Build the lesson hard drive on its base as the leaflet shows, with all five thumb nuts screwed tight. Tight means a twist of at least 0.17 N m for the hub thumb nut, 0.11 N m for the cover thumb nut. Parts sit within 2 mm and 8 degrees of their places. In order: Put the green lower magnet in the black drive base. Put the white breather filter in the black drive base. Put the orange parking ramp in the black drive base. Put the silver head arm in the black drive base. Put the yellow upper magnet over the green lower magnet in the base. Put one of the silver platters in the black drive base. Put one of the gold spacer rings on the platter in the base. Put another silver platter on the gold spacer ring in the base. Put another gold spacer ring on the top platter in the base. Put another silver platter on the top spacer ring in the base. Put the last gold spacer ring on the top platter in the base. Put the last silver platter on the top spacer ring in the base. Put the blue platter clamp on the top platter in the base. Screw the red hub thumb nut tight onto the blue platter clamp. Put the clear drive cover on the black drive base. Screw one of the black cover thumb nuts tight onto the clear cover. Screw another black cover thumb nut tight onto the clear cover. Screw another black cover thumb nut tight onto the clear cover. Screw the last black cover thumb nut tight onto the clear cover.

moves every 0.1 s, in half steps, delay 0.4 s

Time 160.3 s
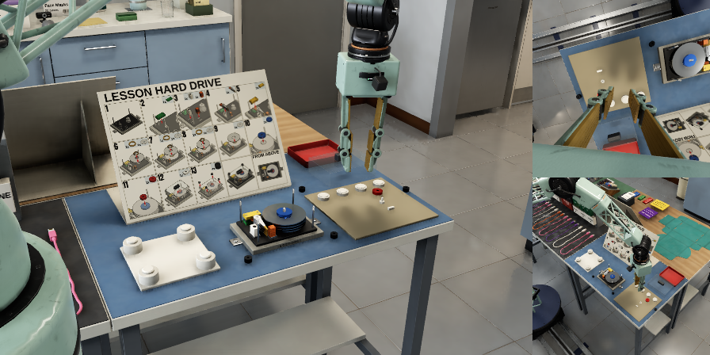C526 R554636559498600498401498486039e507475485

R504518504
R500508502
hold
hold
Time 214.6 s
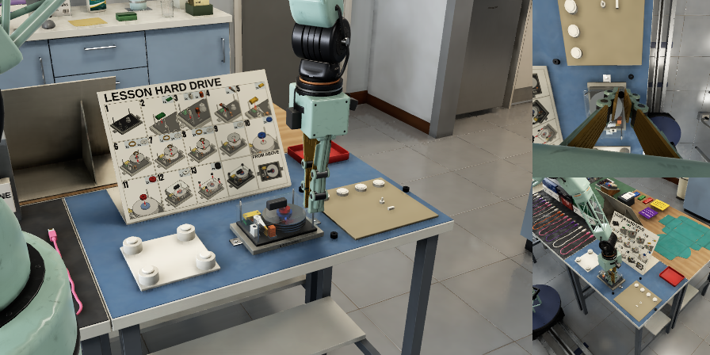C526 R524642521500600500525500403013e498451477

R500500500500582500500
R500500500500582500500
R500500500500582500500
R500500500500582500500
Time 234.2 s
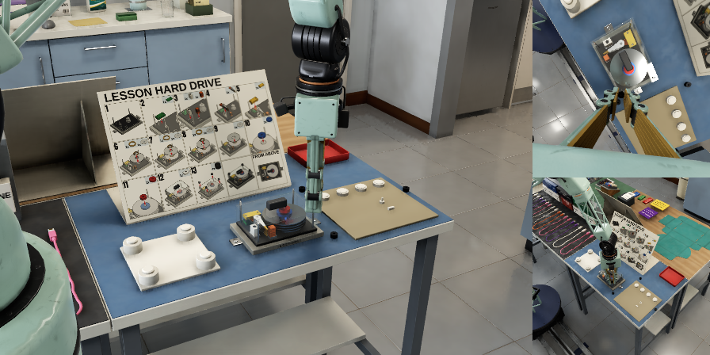C526 R525642521500600499528501596014e498452477

R500500502502586502500
R500500502502586502500
R500500502500586500500
R500500502500586500500
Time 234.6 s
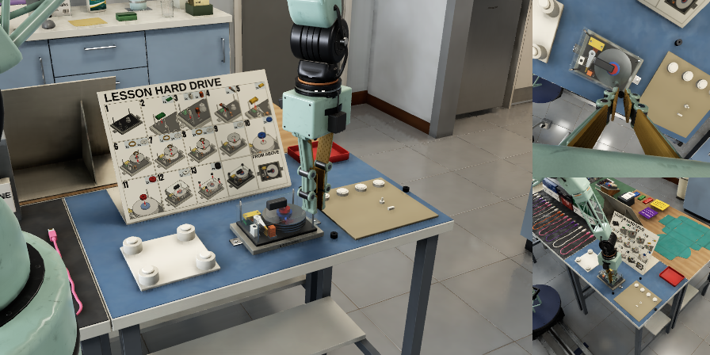C526 R524643521501600499579500561014e497452478

R500500502502584500500
R500500502502558500500
R500500502500526500500
hold
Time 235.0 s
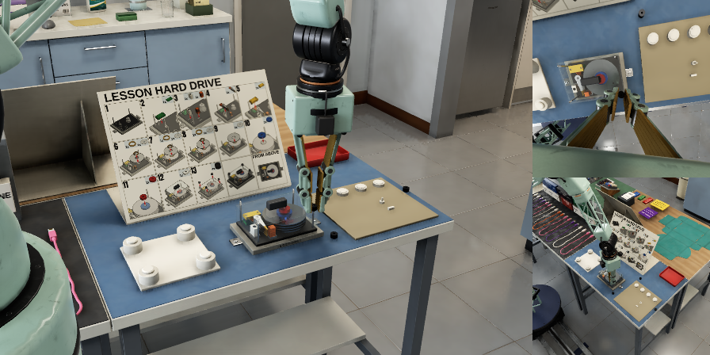C526 R524643521500600499600500503014e498452477

hold
R500500502500498500514
R500500502500498498507
hold
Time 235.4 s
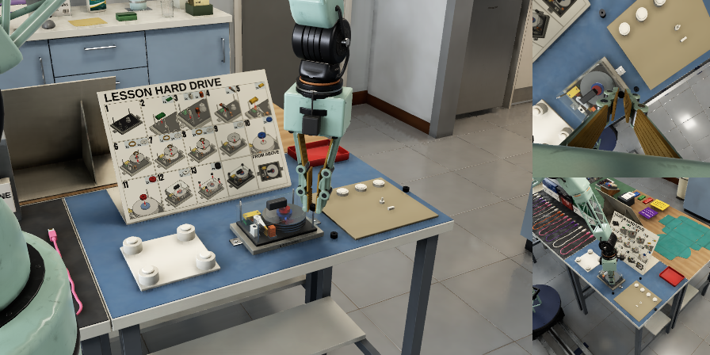C526 R524643521500600500595500469014e498452477

hold
hold
R500500498500472502500
R500500498500438502500
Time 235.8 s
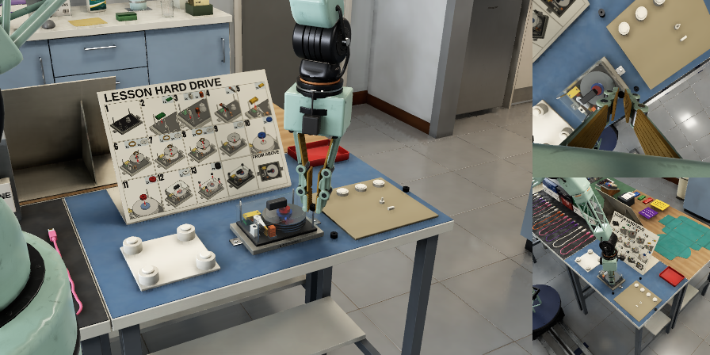C526 R524643521500600500595500469018e497452478

R500500500500416500500
R500500500502412500500
R500500500500414500500
R502500500500414500500
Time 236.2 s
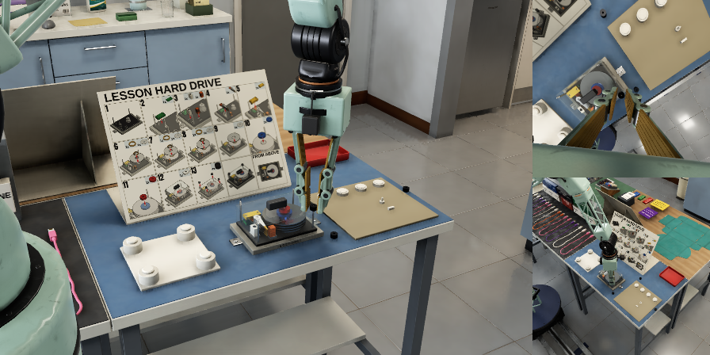C526 R524642521500600500598500482021e498452477

R498500502500414500500
R500500500500414500500
R500500500500414500500
R500500500500414500500
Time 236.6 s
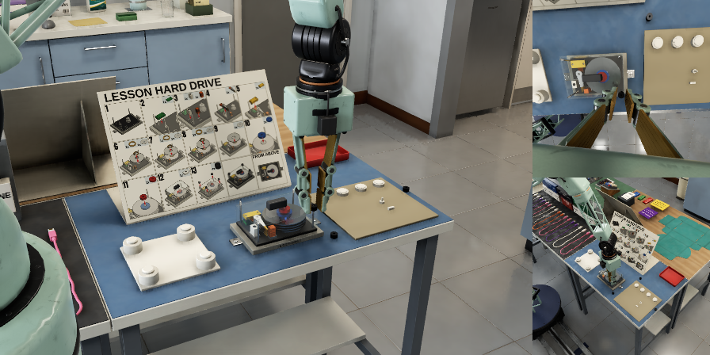C526 R525642521500600500590500543021e498452477

R500500500500414500500
R500500500500414500500
R500500500500414500500
R500500500500414500500
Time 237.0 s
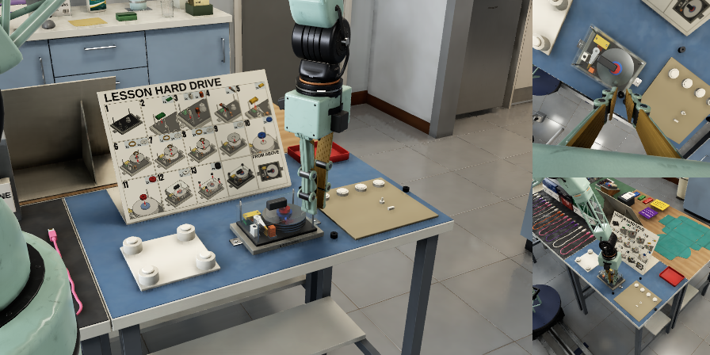C526 R524643521500600500547500588021e498452477

R500500500500414500500
R500500500500414500500
R500500500500414500500
R500500500500414500500
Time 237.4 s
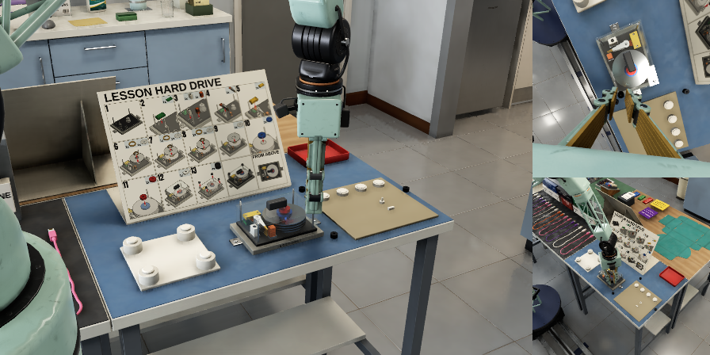C526 R524642521500600500487500599021e498451477

R500500500500414500500
R500500500500414500500
R500500500500414500500
R500500500500414500500
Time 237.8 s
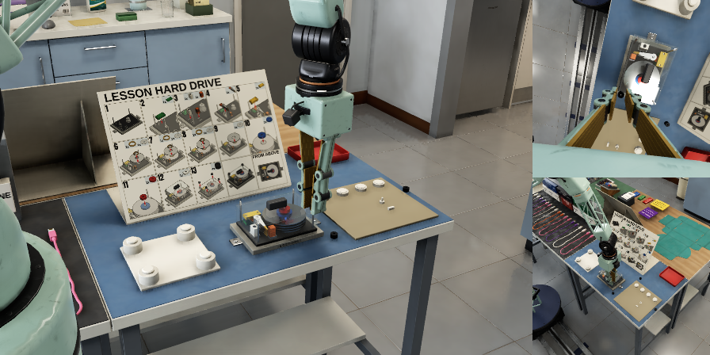C526 R524642521500600500431500572021e498452477

R500500500500414500500
R500500500500414500500
R500500500500414500500
R500500500500414500500
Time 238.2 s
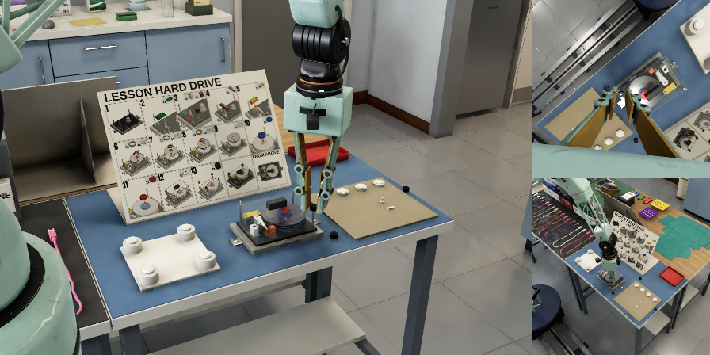C526 R524643521500600500402500518021e498452477

R500500500500414500500
R500500500500414500500
R500500500500414500500
R500500500500416500500
